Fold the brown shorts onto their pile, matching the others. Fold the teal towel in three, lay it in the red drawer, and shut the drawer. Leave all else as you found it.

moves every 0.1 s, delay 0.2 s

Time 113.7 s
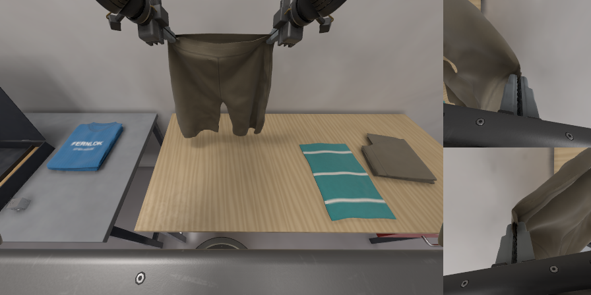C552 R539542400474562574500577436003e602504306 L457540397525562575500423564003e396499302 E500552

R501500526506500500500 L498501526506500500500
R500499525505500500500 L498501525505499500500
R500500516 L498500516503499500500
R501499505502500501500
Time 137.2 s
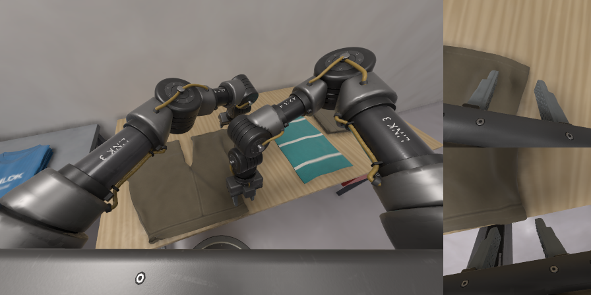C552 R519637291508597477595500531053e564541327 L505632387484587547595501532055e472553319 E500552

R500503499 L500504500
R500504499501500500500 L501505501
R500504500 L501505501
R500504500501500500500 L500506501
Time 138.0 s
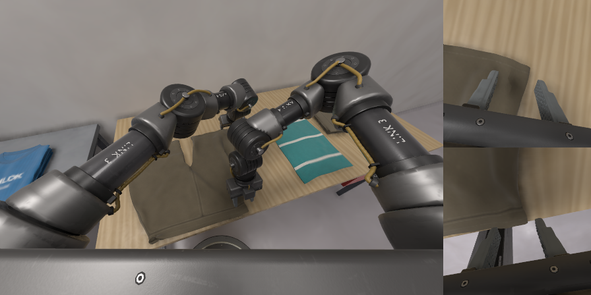C552 R519640291507597478595500531053e564543327 L506636388484587547595501532055e474557317 E500552

R499504500501500500500 L501506501
R499504500 L501506501
R500504499 L501505501
R500504499501500501500 L501504501501500500500
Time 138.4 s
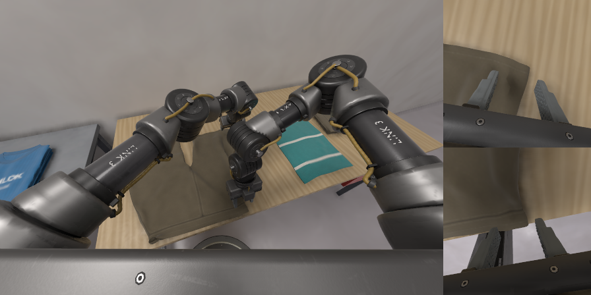C552 R519641291507598479595500531053e563545327 L506639389484587546595501532055e476559316 E500552

R500504500 L501505501
R500504500501500500500 L501506502
R500504499501500500500 L500506501
R500504499 L501505501500500499497e499509499
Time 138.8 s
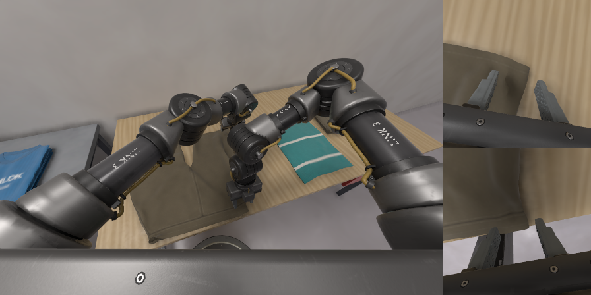C552 R519643291506598481595500531053e563546327 L506641389484587547595500532055e478561315 E500552

R500504500501500500500 L502504502e497510499
R500504500 L501506502501500500500e500510498
R500504499 L500506501e499508499
R500504499501500501500 L500506500500500500500e499507499
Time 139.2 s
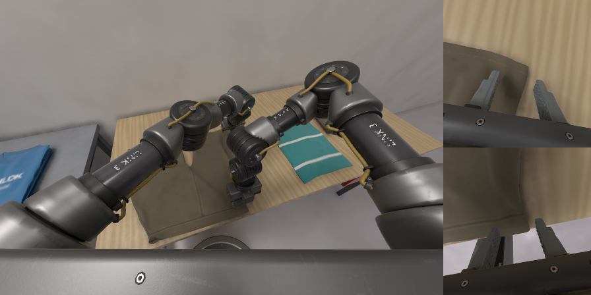C552 R519645290507598482595500531053e562548327 L507643390485587548595500531052e478565314 E500552

R500504500 L500506501e501507498
R500503500501500500500 L501505501e501506498
R500504500 L501505501e500505499
R500504499 L500506501500500500500e499506499
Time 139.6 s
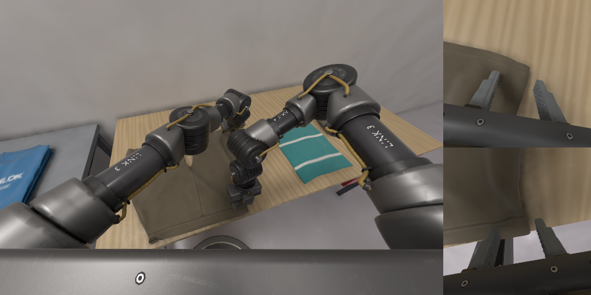C552 R519647290506598483595500531053e562549327 L507645390484587547595500531052e478568313 E500552

R500505499 L500506500e498506499
R500506500 L500506500e500505498
R500506500 L500506500e501504499
R500505500 L500505500e500504499
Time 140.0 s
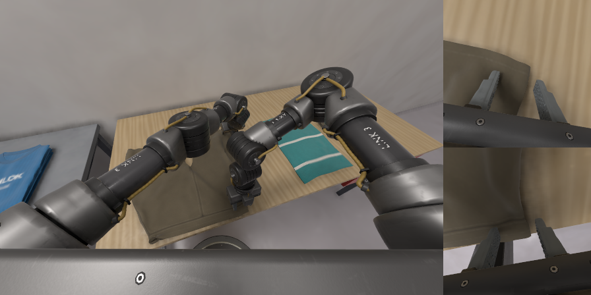C552 R519649290506598483595500531053e562551327 L507648390484587547595500532052e478570313 E500552

R500505500 L500505500e499504499
R500505500 L500505500e499504499
Le501502499
hold
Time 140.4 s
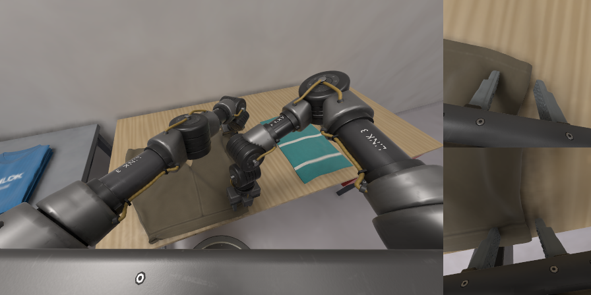C552 R519651290506598483595500532053e561553327 L507650391484587548595500531052e478572312 E500552

hold
hold
hold
R500501500 L500502500
R500502500 L500502501
